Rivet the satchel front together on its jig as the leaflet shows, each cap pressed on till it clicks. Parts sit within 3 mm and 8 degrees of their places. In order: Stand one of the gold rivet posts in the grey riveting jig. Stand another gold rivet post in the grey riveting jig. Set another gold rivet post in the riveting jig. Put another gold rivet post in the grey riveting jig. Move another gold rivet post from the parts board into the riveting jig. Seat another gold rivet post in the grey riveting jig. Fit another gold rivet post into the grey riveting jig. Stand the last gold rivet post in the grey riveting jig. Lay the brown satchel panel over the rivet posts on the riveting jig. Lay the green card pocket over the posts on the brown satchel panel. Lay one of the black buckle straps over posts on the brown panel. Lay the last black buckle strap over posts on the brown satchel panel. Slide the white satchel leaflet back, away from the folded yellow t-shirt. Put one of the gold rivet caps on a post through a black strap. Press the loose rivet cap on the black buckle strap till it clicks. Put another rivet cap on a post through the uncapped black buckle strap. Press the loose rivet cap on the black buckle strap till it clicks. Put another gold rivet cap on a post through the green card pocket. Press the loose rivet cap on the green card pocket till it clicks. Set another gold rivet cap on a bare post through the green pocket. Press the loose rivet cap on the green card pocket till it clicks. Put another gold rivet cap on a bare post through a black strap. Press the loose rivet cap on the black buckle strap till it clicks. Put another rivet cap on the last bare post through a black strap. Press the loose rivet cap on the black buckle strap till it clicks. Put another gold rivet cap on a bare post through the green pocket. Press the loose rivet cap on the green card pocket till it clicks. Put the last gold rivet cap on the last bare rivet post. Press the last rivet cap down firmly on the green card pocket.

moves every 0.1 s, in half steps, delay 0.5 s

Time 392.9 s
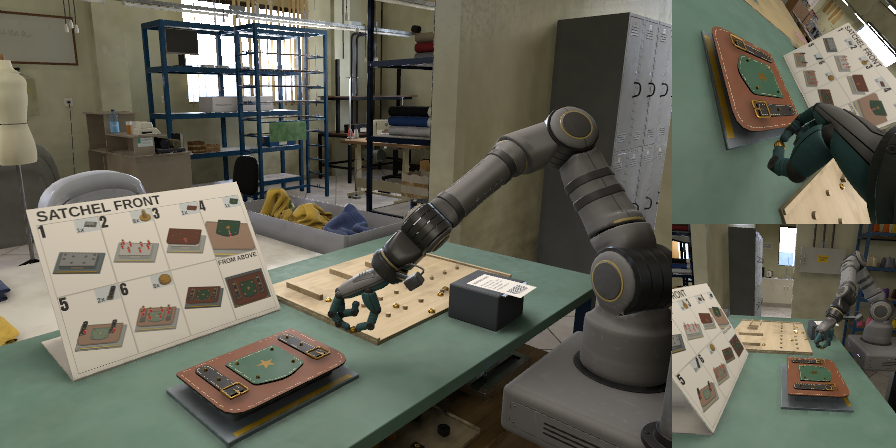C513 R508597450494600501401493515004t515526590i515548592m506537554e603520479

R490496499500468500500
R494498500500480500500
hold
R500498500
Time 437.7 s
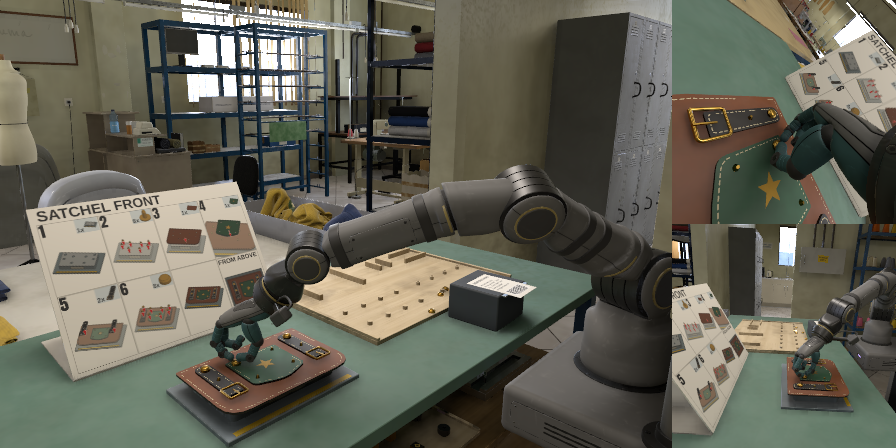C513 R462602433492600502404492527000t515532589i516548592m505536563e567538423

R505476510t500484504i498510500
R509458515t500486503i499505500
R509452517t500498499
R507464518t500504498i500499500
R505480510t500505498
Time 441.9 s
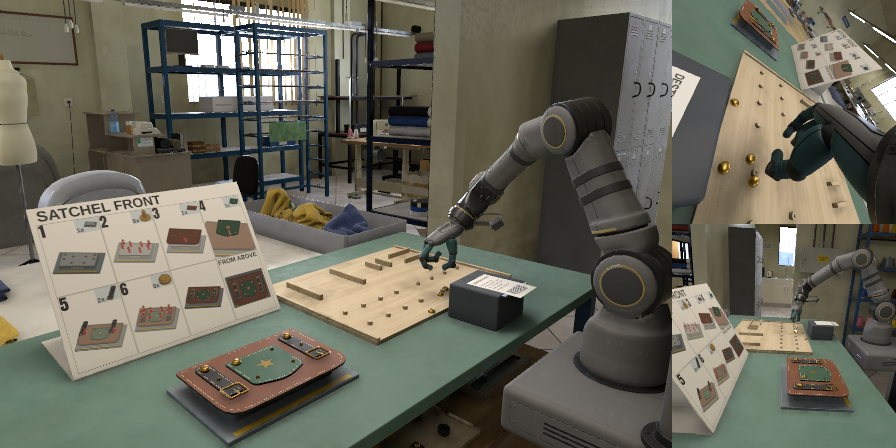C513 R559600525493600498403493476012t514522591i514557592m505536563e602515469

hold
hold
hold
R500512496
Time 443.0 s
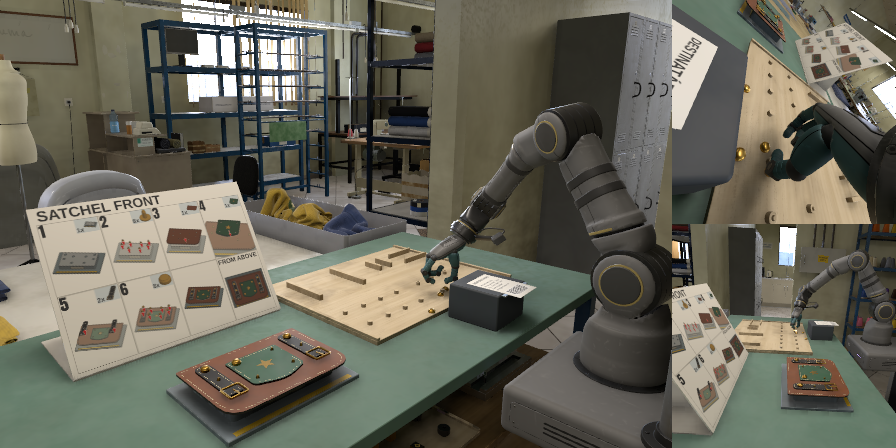C513 R560606524493600498403493476012t514522591i514557592m505536563e601516471

R500500500
hold
hold
Rt500503500i501495500
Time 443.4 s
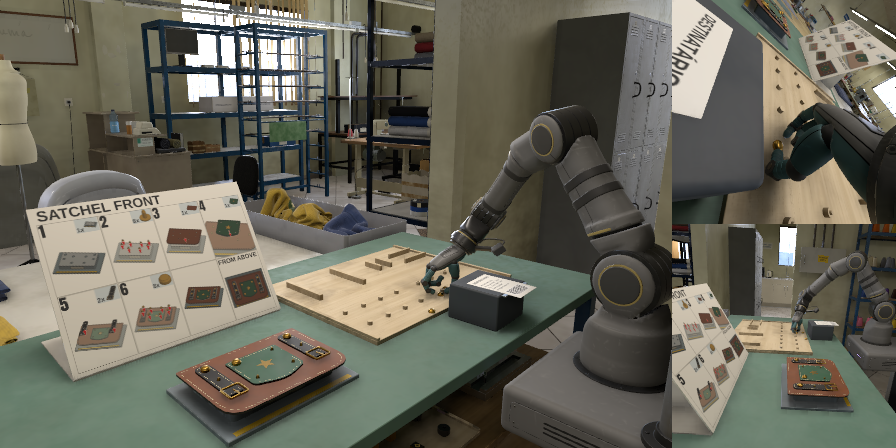C513 R560611523493600498403493476012t514522591i514557592m505536563e600518473

hold
Ri500495500
R500500500t500503500i500495500
Ri500495500
Rt500503500i501495500
Rt500498499i500499499
Rt500501498i500498498m500500499
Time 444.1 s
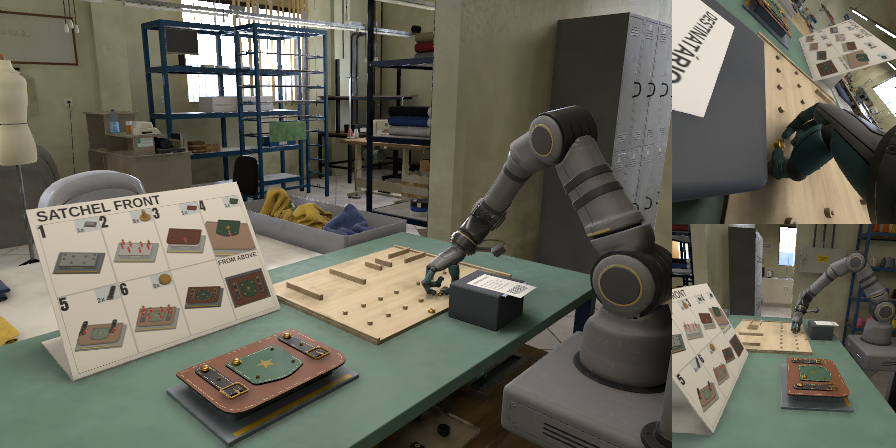C513 R560611523493600498403493476008t514524591i515553592m505536563e600518473

Rt500503498i500497498m500500497
Ri501496499
Rm500500497
Ri501496498m500500497
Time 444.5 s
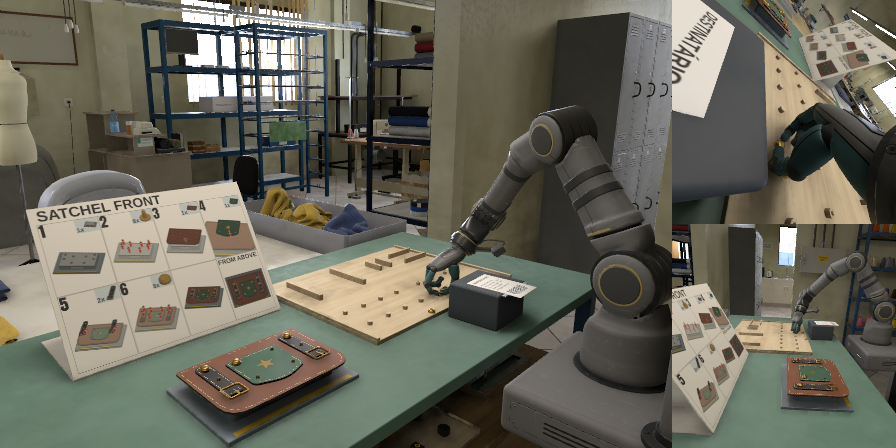C513 R560611523493600498403493476003t515526591i515549592m505536562e600518473

R500500500t500504498
Rm500500497
hold
hold
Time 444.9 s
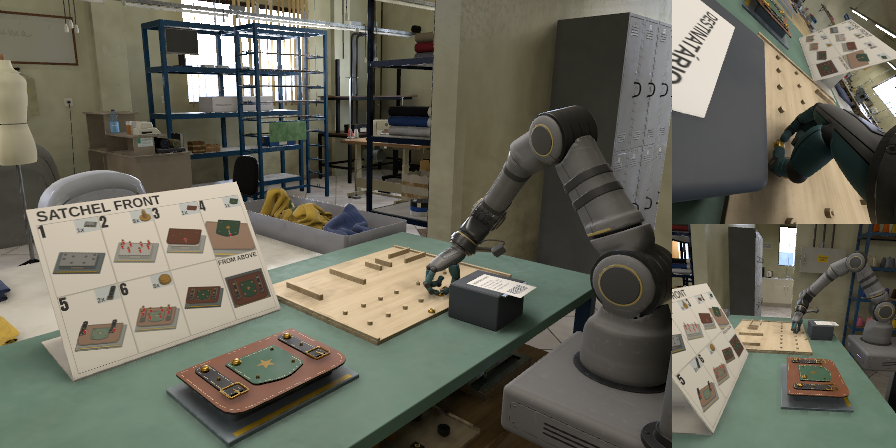C513 R560611523493600498403493476004t514526590i515548591m505537560e600518473

Rm500501498
R500498500
R500486500
R498468498
R494436494
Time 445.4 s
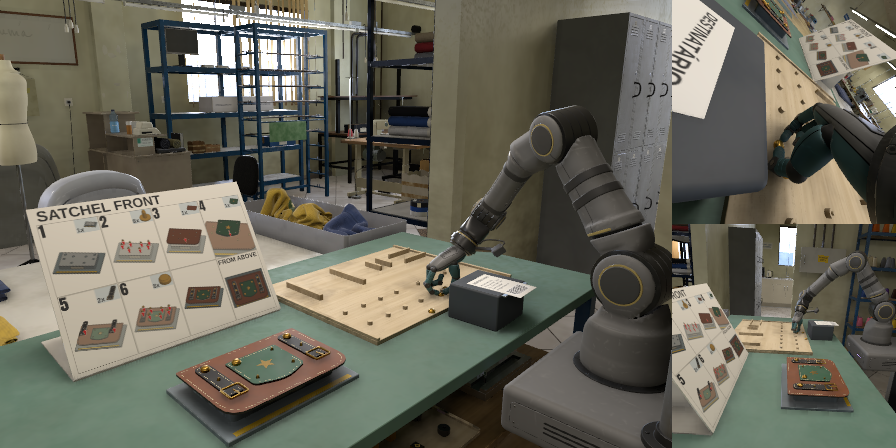C513 R560611523493600498403493476004t514526590i516548591m505537555e600518473

R485412487
R472400476500502500500
R459408463500506500500
R440434444498512500500
R425464429498518500500
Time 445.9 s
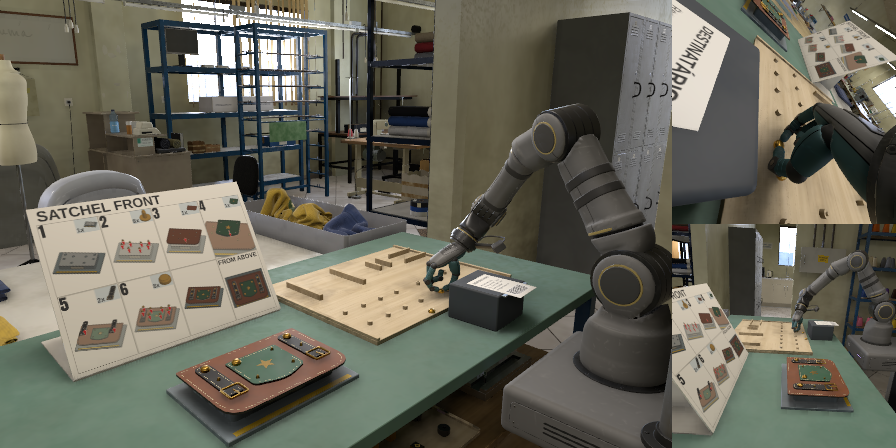C513 R560606522493600498403493476004t514526590i516548592m505538554e601516470

R412488420498522500500
R408496416500522500500
R408500416500524502500
R410500416500524502500
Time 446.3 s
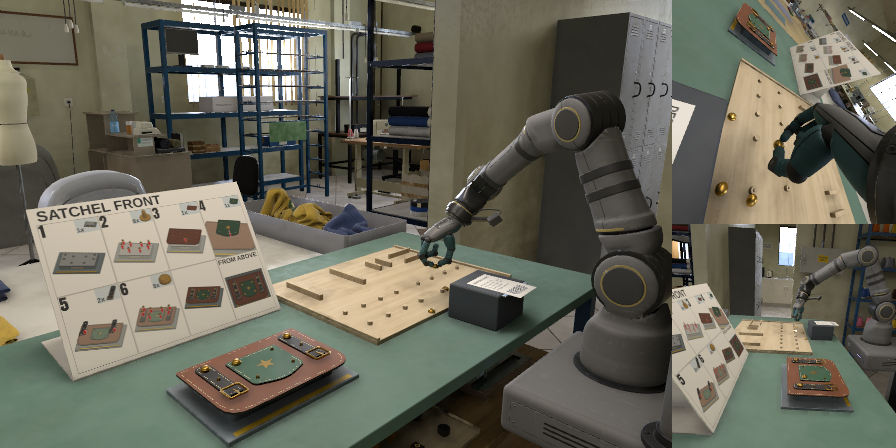C513 R555591518493600499403493478004t514526590i516548592m505538554e605511463

R410500416500524502500
R408498416500524500500
R408498416500524500500
R408498416500524502500
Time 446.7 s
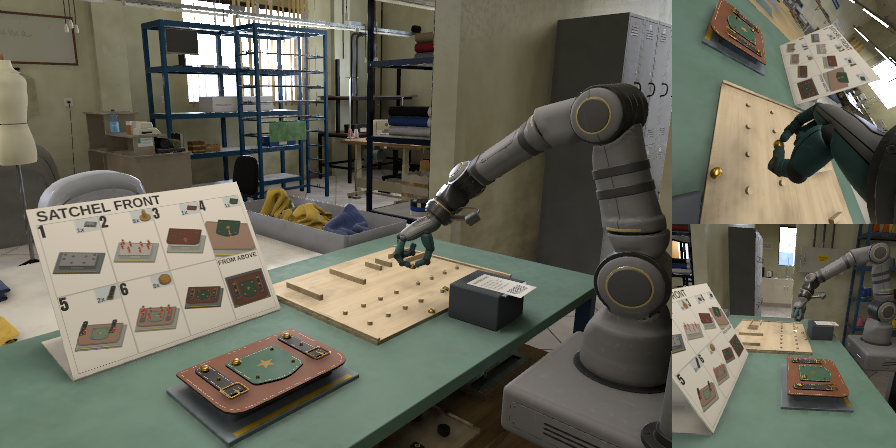C513 R539589504494600499401494491004t514526590i516548592m505538554e609508454

R408498416500524502500
R408498414500524502500
R408498414500524502500
R408498414500524502500t501504499e436520448
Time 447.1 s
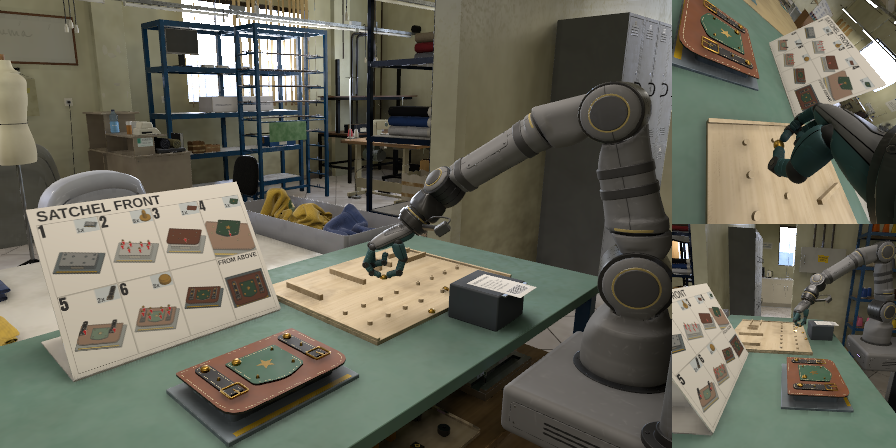C513 R523589488494600500400494506004t514526590i516548592m505538554e609507449

R410500416498524502500
R408498416500524502500
R410502418500524502500
R412508420500522500500
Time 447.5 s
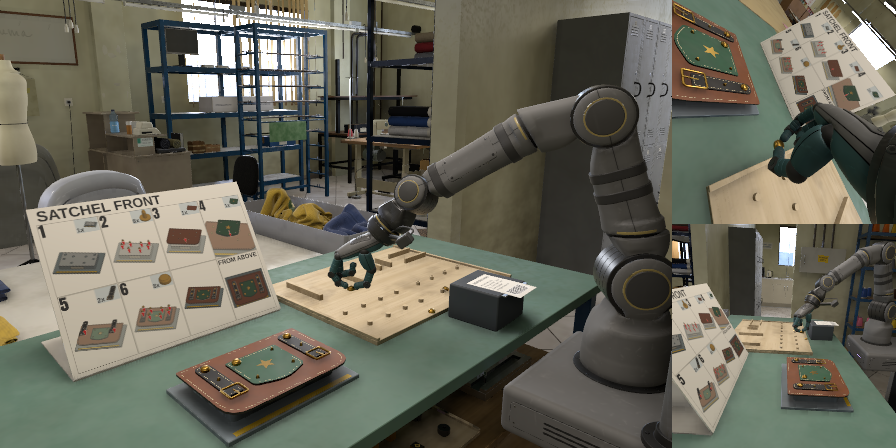C513 R506589473494600502402493520004t514526590i516548592m505538554e603509447

R427530433500518500500
R444550450
R466554470500506502500
R481544481
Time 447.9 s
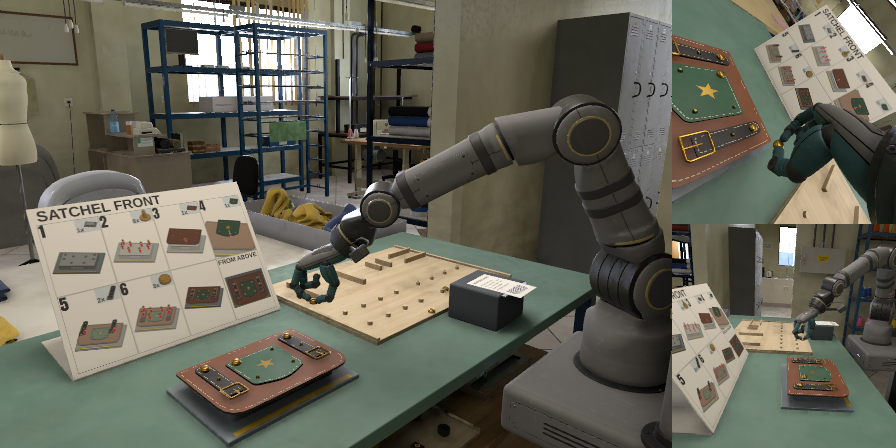C513 R489589458494600502406493534004t515526591i516548591m505538554e591513437

R491524493
hold
hold
hold
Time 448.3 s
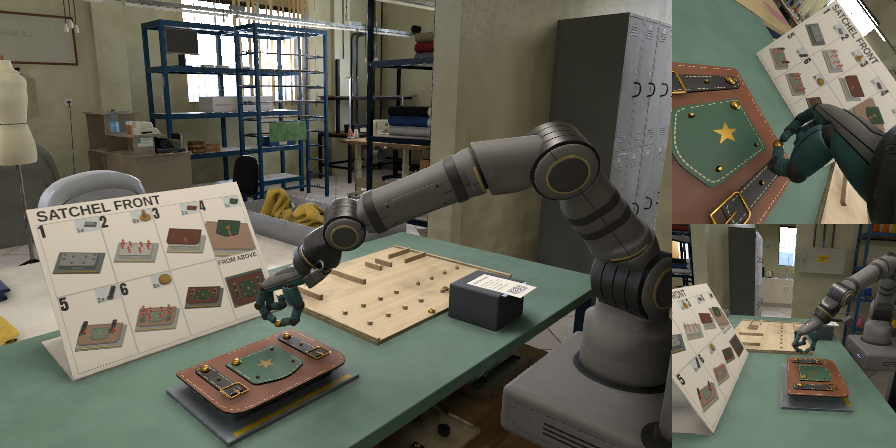C513 R477595446495600503410494543004t515526591i516548591m505538554e579523426

hold
hold
hold
hold
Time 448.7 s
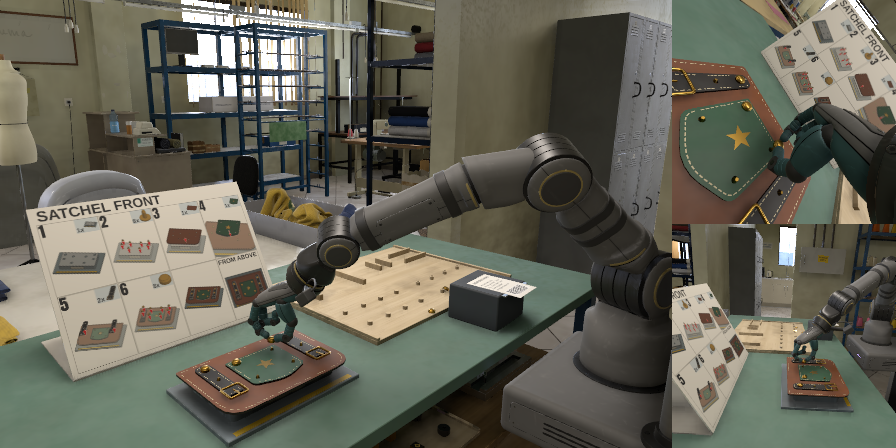C513 R475599444494600503410493544004t515526591i516548591m505538554e576527424

R500508502
R498514504
R498514504
hold
hold
R502500502
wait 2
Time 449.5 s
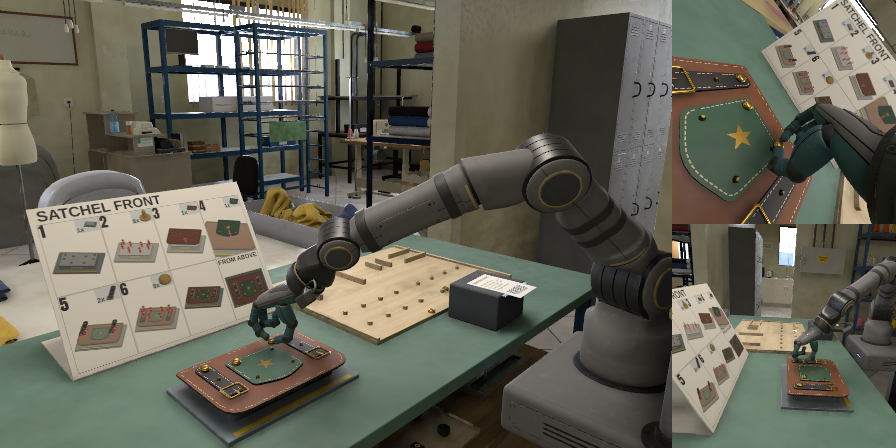C513 R475600445494600503410493544004t515526591i516548591m505538554e575527424

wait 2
R500500502
R500502502
R500504502
R500504502
R502504502
R502504502
R502504500
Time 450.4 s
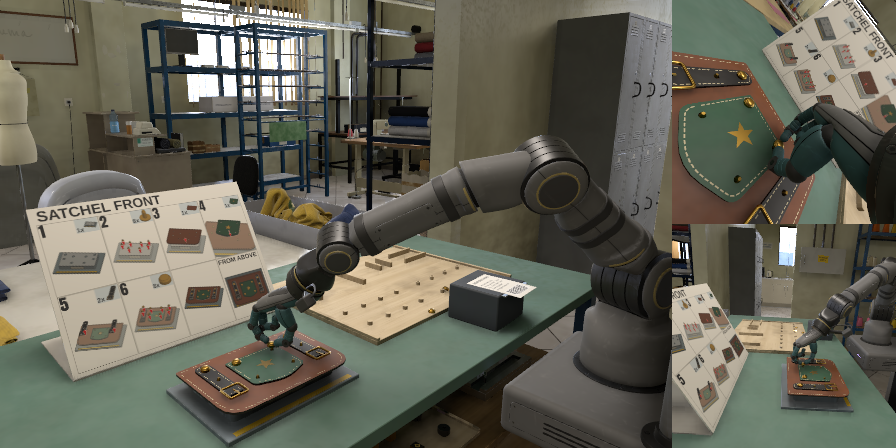C513 R475601445494600503410493544004t515526591i516548591m505538554e575528424

hold
hold
R500500502
hold
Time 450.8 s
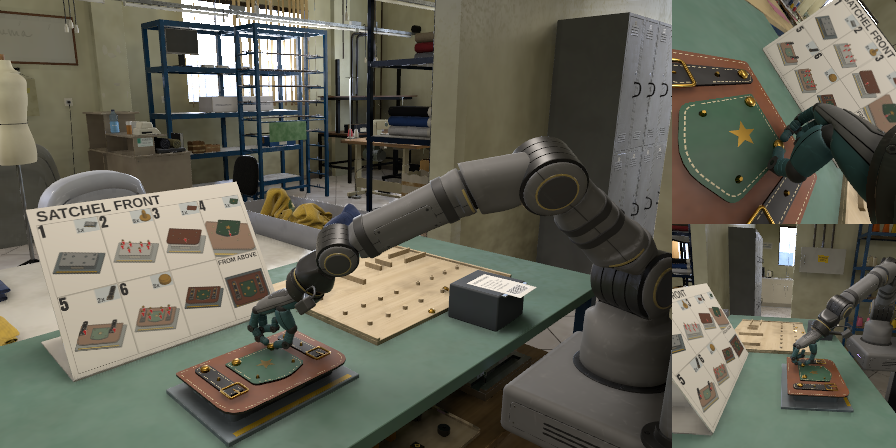C513 R475602445494600503410493544004t515526591i516548591m505538554e574528424

hold
hold
hold
R500500504
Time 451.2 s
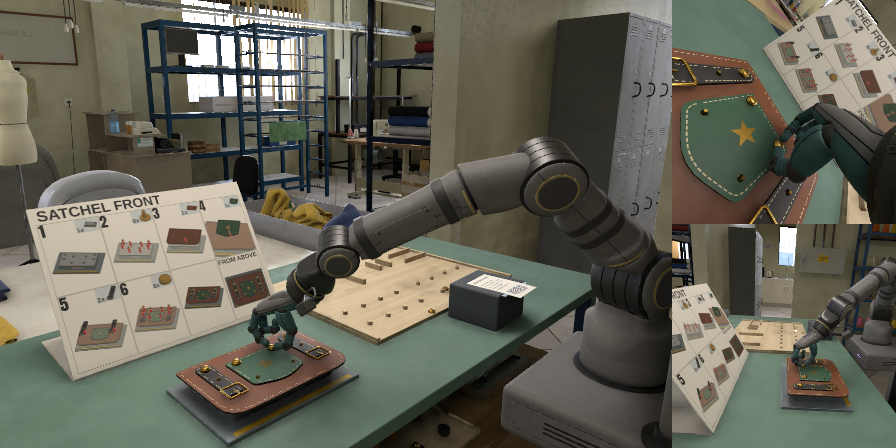C513 R475603445494600503410493544004t515526591i516548591m505538554e574528424

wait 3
Rt501503498i500497499
Rt500501500i500499500
Rt500499500i500501500
Rt500498500
Rt500498500i500503500
Rt500498500
Rt500499500i500504500m500500502
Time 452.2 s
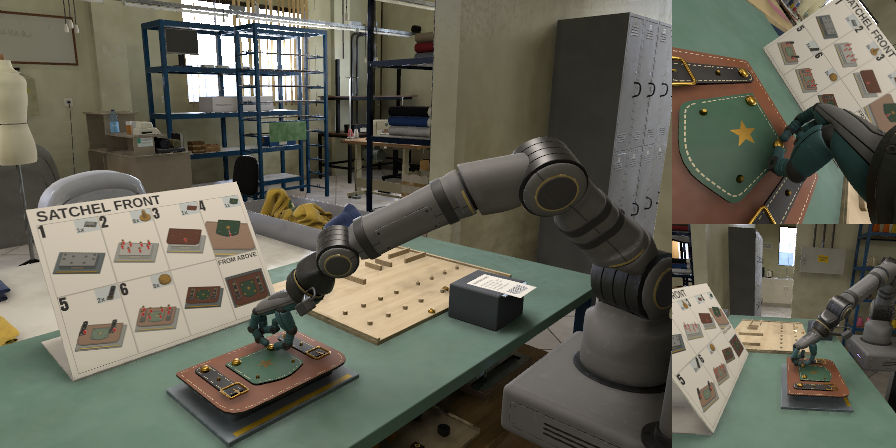C513 R475603445494600503410493544004t515526591i516548591m505538554e574528424

R502494502t500501500m500499504
R502490502i499502500m500500505
R500490502m500500505
Rt499501500m500500504
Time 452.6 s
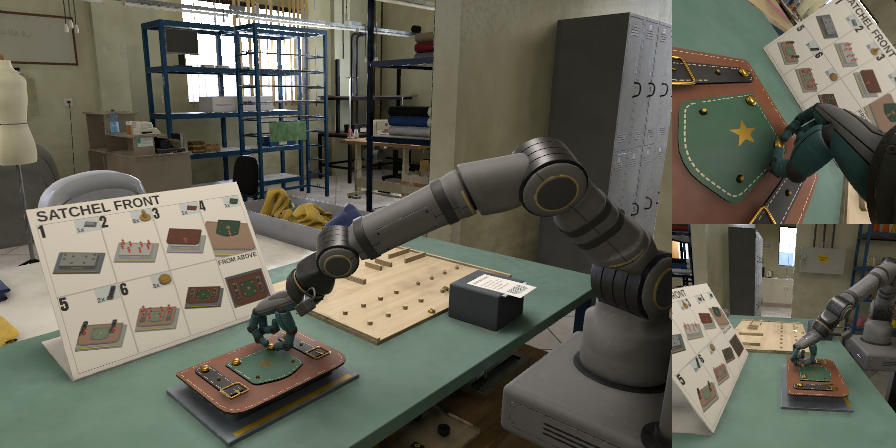C513 R475603445494600503410493544006t515524591i516549591m505538554e574528424

R500496502t500501500
Rt500501500
Rm500500501
hold
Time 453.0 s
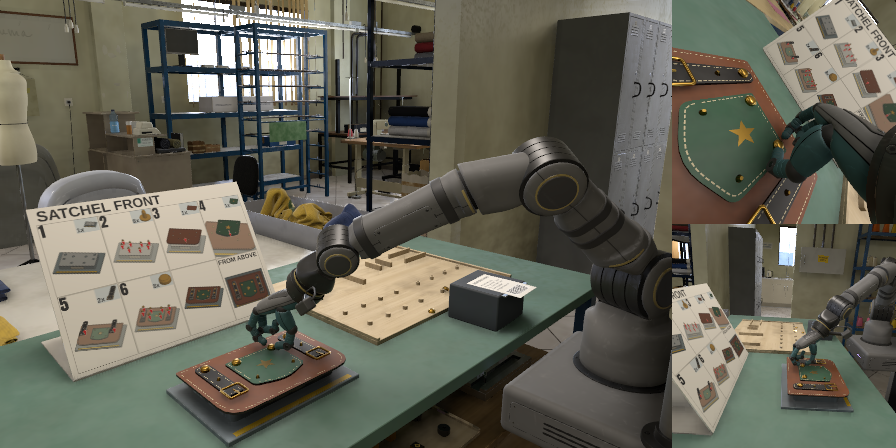C513 R475602445494600503410493544008t515524591i515553591m505537558e575528424

hold
Rt500504500i501495500
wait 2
Rt500503500i500498500
hold
Rt500502498i500496498
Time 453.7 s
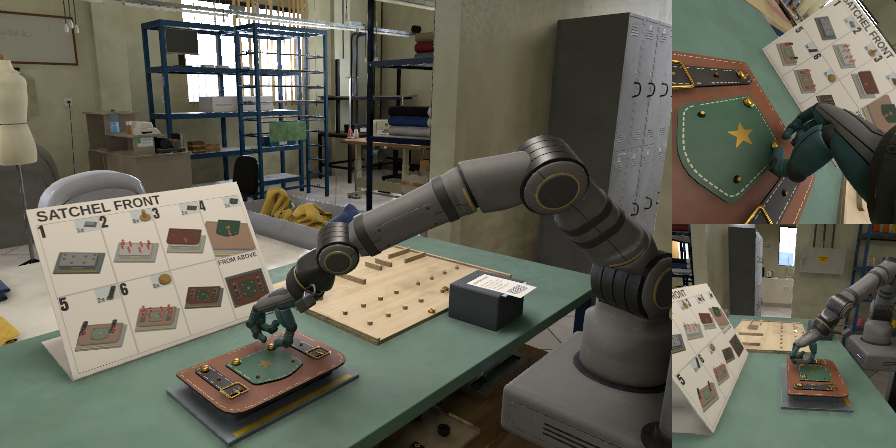C513 R475602445494600503410493544007t515525591i515553591m505537562e575528424

Rt501507496i502491496m500500497
Rt501509494i502490494
R500500502t500499502i499503502m500500501
R500502502
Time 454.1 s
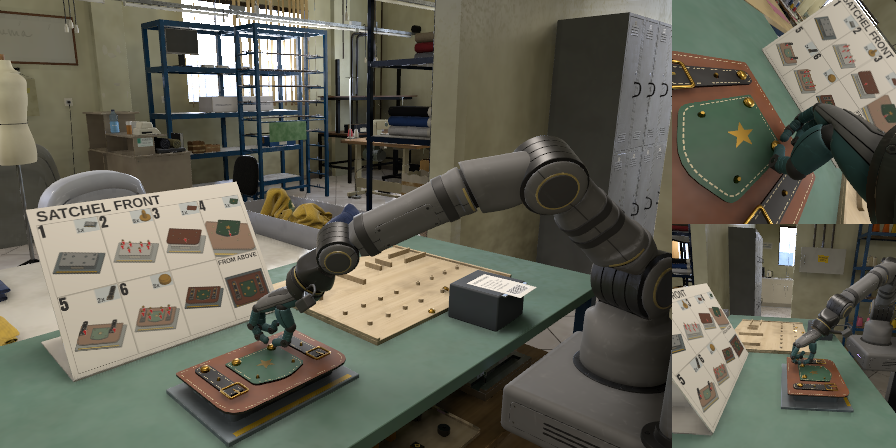C513 R475602445494600503410493544001t515529591i516548592m505537562e575528424

R500506502
R502508500
R502510500
R502512502
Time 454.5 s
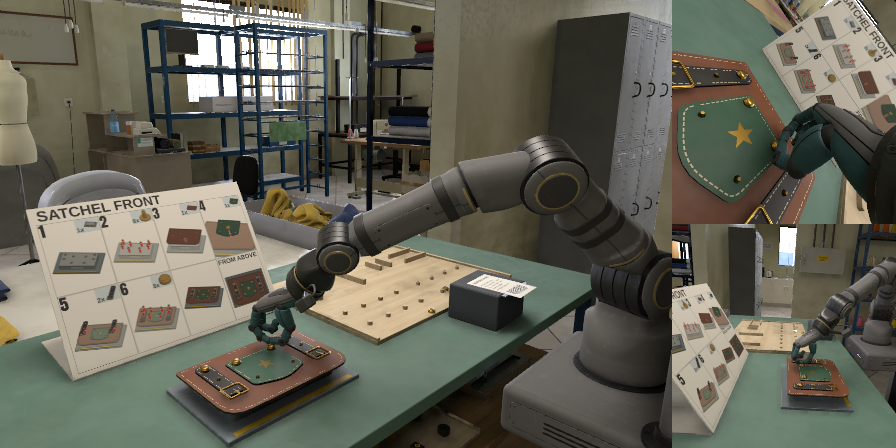C513 R475602445494600503410493544000t515534588i517542589m505537560e575528424

R500512502t500497501
R500514502
Rt500497502
Rt500497503
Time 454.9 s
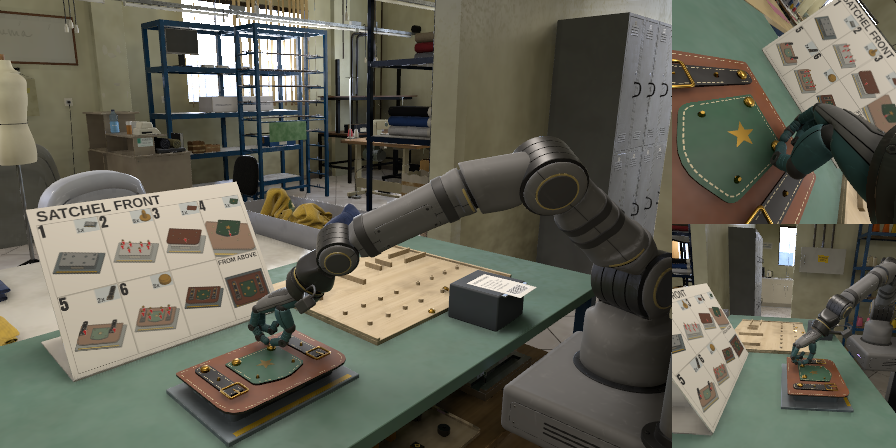C513 R475602445493600503410493544000t515533590i515547592m505537562e574528424

Ri500501501
Rt500496504
Rt499496504
Rt500496503
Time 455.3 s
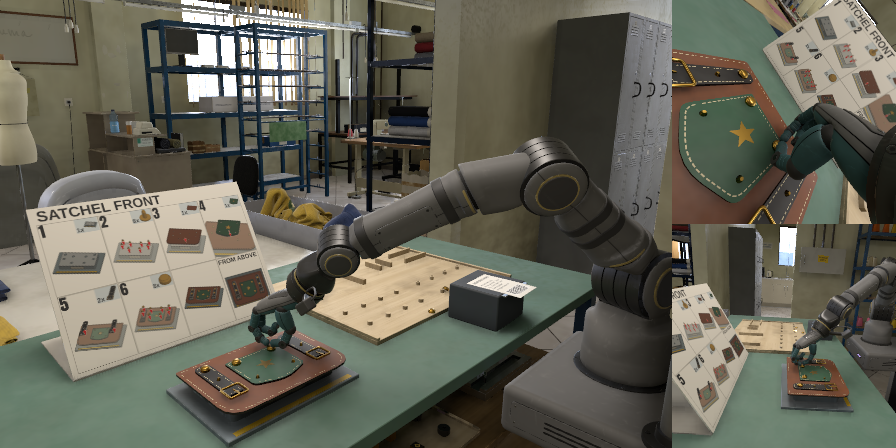C513 R474603445493600503410492544000t515532589i516547591m505537562e574528424

R502508504t500495504i500501500
R502500504t500493503i499504500
R504484506t500491503i499507500
R509466509t499490503i499507500
R513456513t499492501
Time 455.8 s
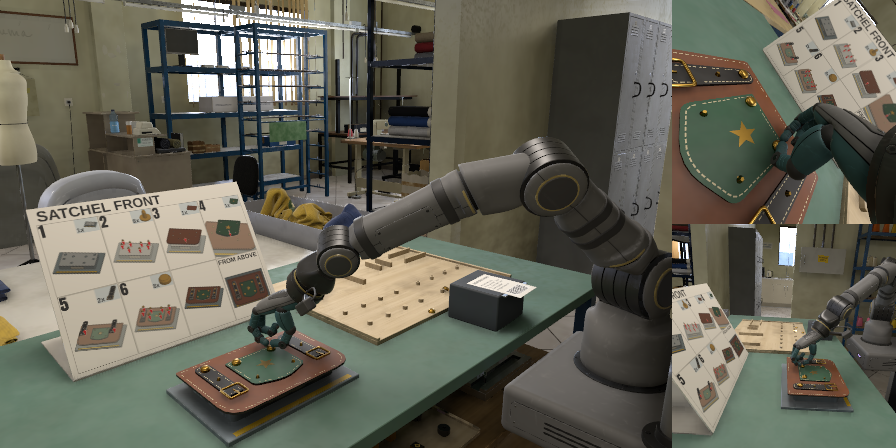C513 R474603445493600503410492544000t515533588i516548592m505537562e574528424

R513458513t500497500
R509472511
hold
R502494504
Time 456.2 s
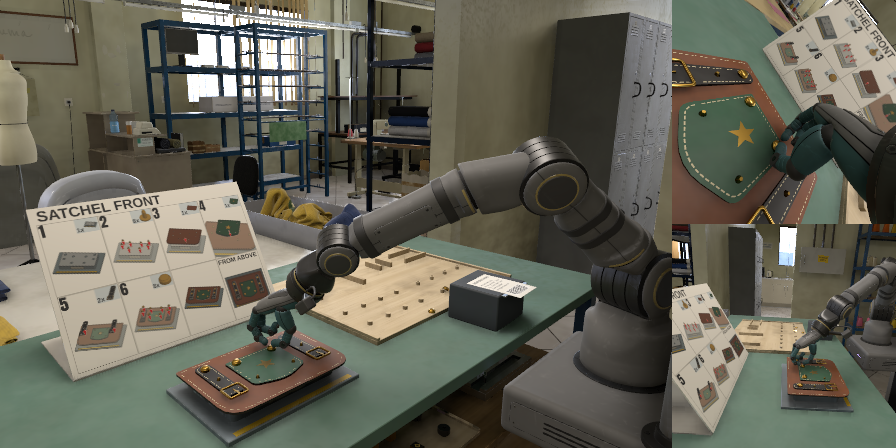C513 R475601445494600503410493544005t515527590i515553592m505537562e575527425

hold
hold
hold
R519500517498490500500
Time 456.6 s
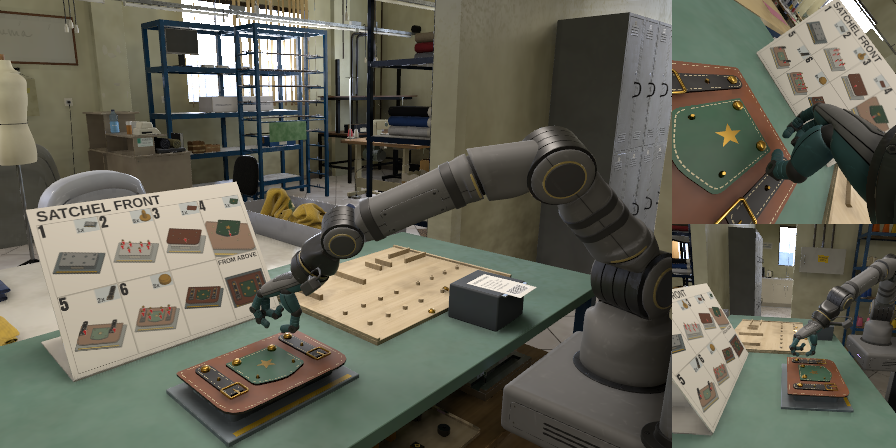C513 R477595447493600503410493544011t514522591i514556592m505537562e578524426

R543500535496480500500
R568500557494470498500
R583500568492464499500
R589498572492460499500
R591496574492458501500
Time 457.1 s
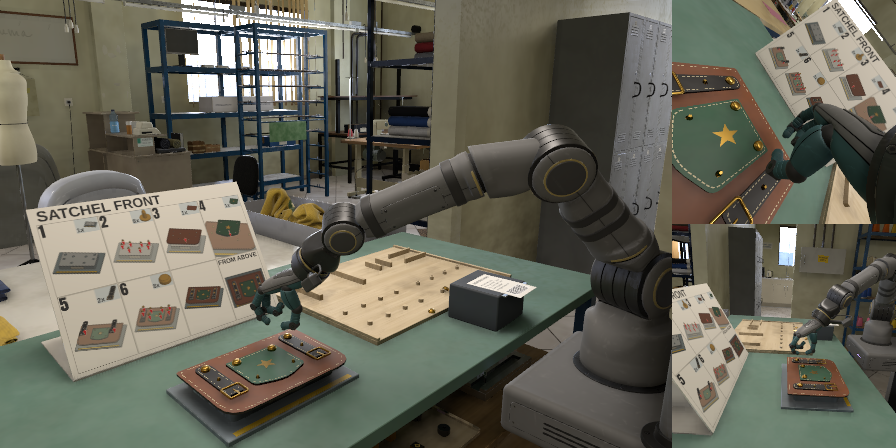C513 R477595447494600503410493544011t514522591i514556592m505537562e578524426

R591496574494456500500
R594496576494456498500e561486566
R594496576492456499500e549492547
R591496574490456499500
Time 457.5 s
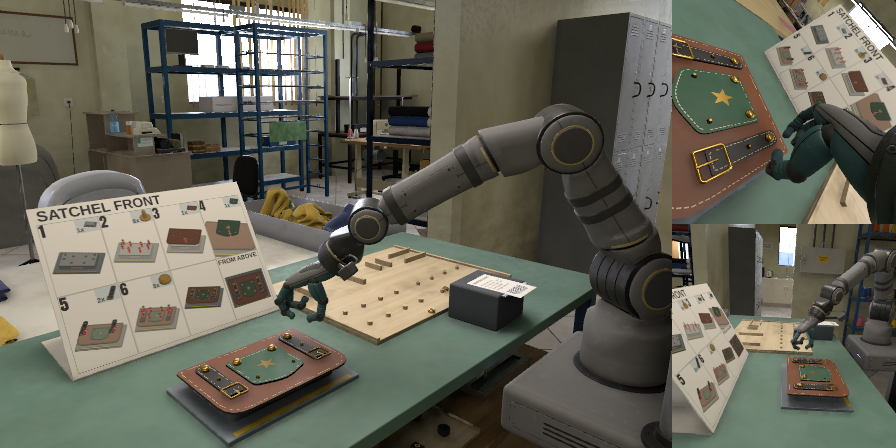C513 R489595457494600498404495527011t514522591i514556592m505537562e585516437

R591498574490456501500
R592498576490456501500
R594500578490456499500
R594500578490456499500
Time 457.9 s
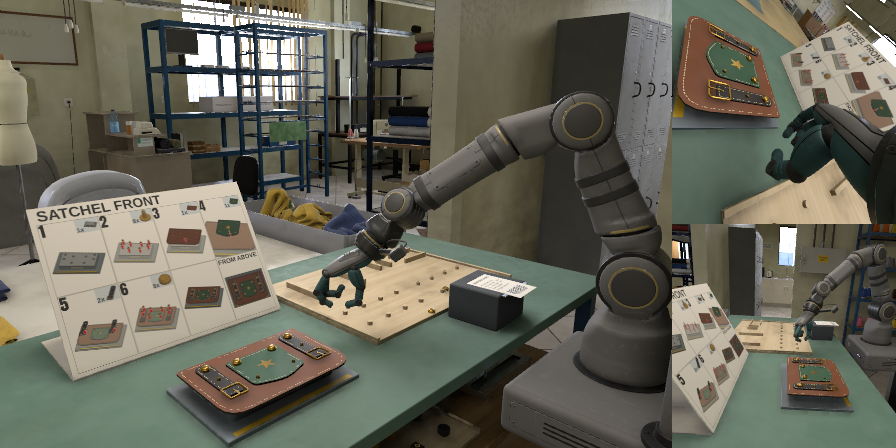C513 R505595469496600494400496501011t514522591i514556592m505537562e597511454

R596502575492456499500
R594504576492458499500
R583524566494466498500
R568546555494476498500
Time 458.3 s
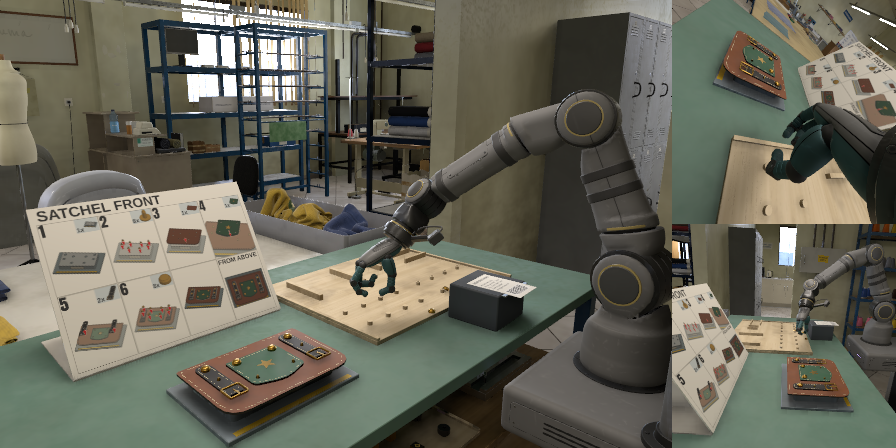C513 R524594484498599487404494472011t514522591i514556592m505537562e604511461

R547554537
R528544524
R513526511
hold
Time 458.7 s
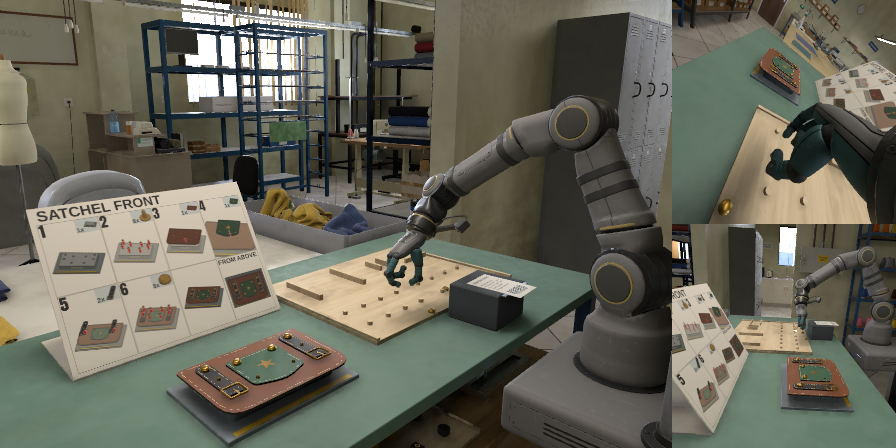C513 R540596496502599483414493449011t514522591i514556592m505537562e605514469

R502502502
hold
hold
hold
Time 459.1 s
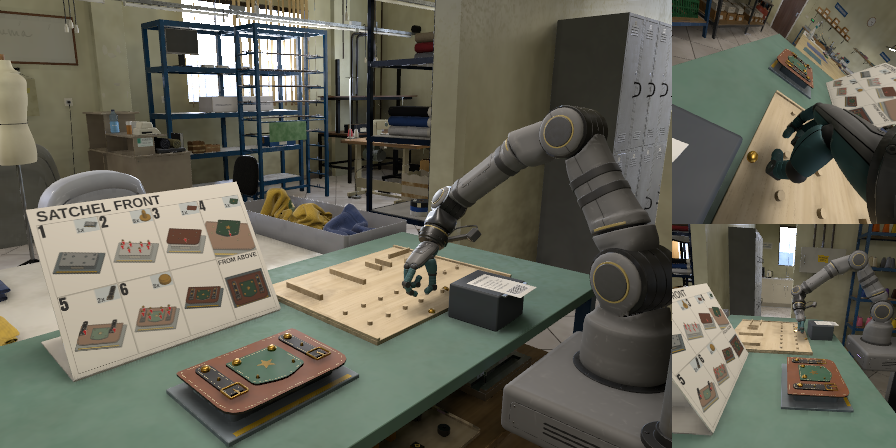C513 R546603501503598481417492444011t514522591i514556592m505537562e605517475

hold
R510510495
R519520491
R525530488
R523534490
R516528493
R508520497
